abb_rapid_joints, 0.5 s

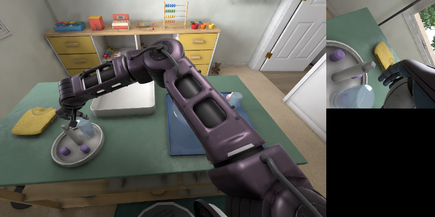R joints 104 3 -113 82 75 -39 24, 554 149 149, 28 -13 -95, 45 90 1, 57, tips 12 4 104, 18 74 105, 3 74 106, -11 74 102, -23 74 92. Torso joints 592. Base. Head -24 47. Camera 125 -33 548, 62 -27 -73, -40 -92 0
MoveAbsJ [103.7,2.7,-113.2,81.8,74.5,-39.0,24.0], vmax, fine, tool0;
g_MoveTo 57.1;
Set_thumb [12.4,4.4,104.4];
Set_index [17.7,74.0,105.3];
Set_middle [3.1,74.4,105.6];
Set_ring [-10.8,74.4,101.9];
Set_little [-22.6,74.4,91.8];
Set_torso [591.7];
Set_base [0.0,0.0,0.0];
Set_head [-23.6,47.1];

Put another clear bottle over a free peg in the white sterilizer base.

MoveAbsJ [109.7,17.9,-113.7,99.8,73.7,-37.6,20.3], vmax, fine, tool0;
g_MoveTo 57.3;
Set_thumb [12.5,4.5,104.4];
Set_index [17.8,74.3,105.3];
Set_middle [3.2,74.2,105.6];
Set_ring [-10.8,74.6,101.9];
Set_little [-23.0,76.4,91.8];
